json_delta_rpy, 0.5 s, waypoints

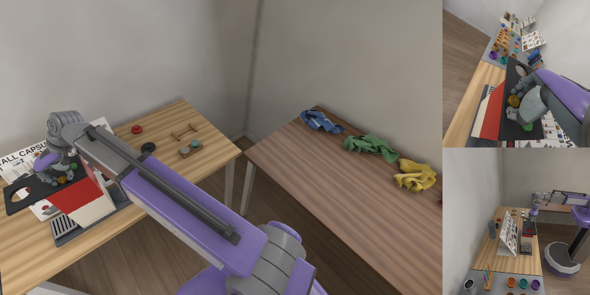R 625 357 304, 0 1 -100, 27 96 1, 28, tips 15 26 122, 24 69 123, 6 70 123, -9 31 78, -18 32 70. Base. Camera 22 129 894, 55 -36 -75, -55 -84 0

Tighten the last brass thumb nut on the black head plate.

{"arm": {"position": {"x": 0.1, "y": 0.0, "z": 0.0}, "rotation": {"roll": 0.0, "pitch": 0.2, "yaw": -1.6}, "grip": 0.08, "thumb": {"thumb_x": 0.9, "thumb_y": 8.2, "thumb_z": -1.4}, "index": {"index_x": -0.9, "index_y": -5.5, "index_z": -0.8}, "middle": {"middle_x": 0.0, "middle_y": -5.1, "middle_z": -0.9}, "ring": {"ring_x": 0.0, "ring_y": -0.2, "ring_z": -0.8}, "little": {"little_x": 0.2, "little_y": 0.1, "little_z": 1.1}}, "base": {"forward": 0.0, "left": -0.1, "turn_left": 0.0}}
